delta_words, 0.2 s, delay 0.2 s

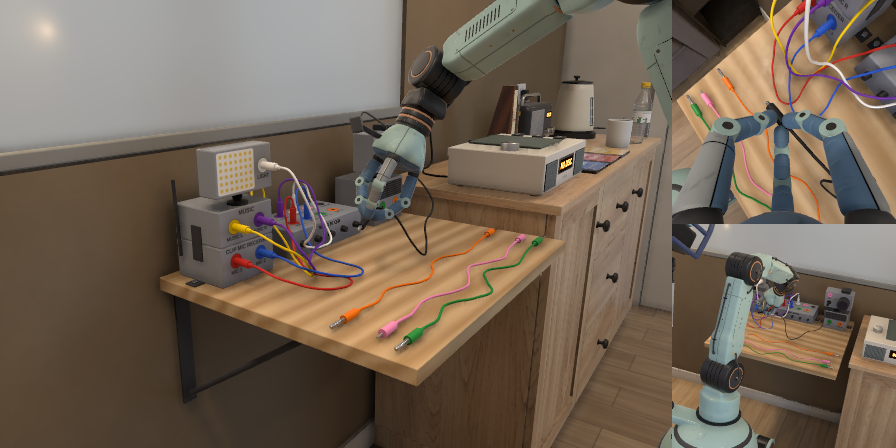R 57 234 883, -44 85 -27, 17 38 91, 7, tips 0 -18 147, 9 2 143, -8 1 143. Base. Camera 348, 0 28 96, 100 0 0

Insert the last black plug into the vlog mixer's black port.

R left 7 up 24 away 81 tipaway 23 ccw 11 tipleft 3 close 7t500500500i490498495m510498495 B500500500
